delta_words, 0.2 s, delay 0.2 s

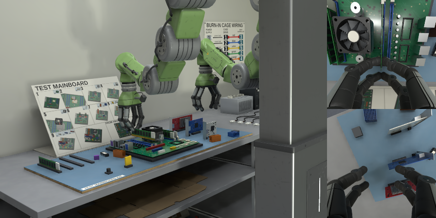R 178 279 1699, 0 100 0, -87 0 -48, 56, tips 19 -36 146, 18 36 147, -18 36 147, -18 -36 147. L -140 321 1509, 1 100 -2, -71 -1 -70, 0, tips 19 6 146, 18 -7 146, -18 -5 146, -18 5 146. Base. Camera 1258, -1 16 99, 100 4 0

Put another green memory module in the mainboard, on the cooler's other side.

R near 1 open 1t500500500i500500500m500500500r500500500 L right 1 down 8 tipaway 0t500482490i500524486m500524485r500475485 B500500500
